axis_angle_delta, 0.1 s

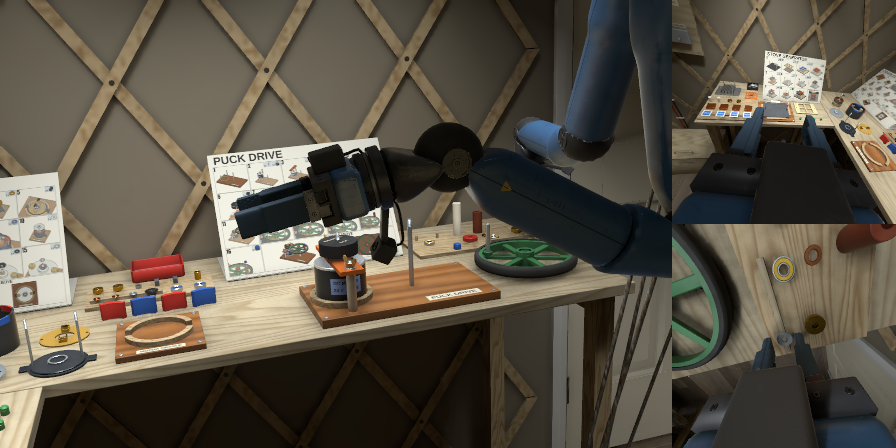R 277 -669 42, 0 0 -100, 48 -88 0, 30. L 482 403 344, 89 41 -20, 42 -91 0, 56. Base. Camera 135 1076 531, 33 -91 -26, -94 -33 -7

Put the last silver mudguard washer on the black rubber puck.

right position: 0.1 -0.1 -0.3
left position: 0.0 0.0 0.0
base: 0.0 0.0 0.0
